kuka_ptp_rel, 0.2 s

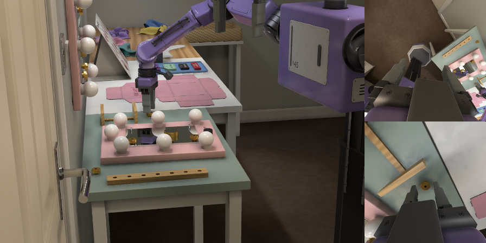R joints 136 73 -1 68 -39 -65 26, 394 -668 34, 0 0 -100, -56 -83 0, 43. L joints 154 40 59 99 94 123 -146, 420 180 453, 0 0 -100, 46 -89 0, 94. Torso joints 765. Base. Camera 968 1364 662, -31 -90 -31, -94 33 -2

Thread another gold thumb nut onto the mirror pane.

R: PTP_REL {A1 -2.99, A2 -0.36, A3 1.57, A4 -0.65, A5 0.71, A6 1.22, A7 -0.89}
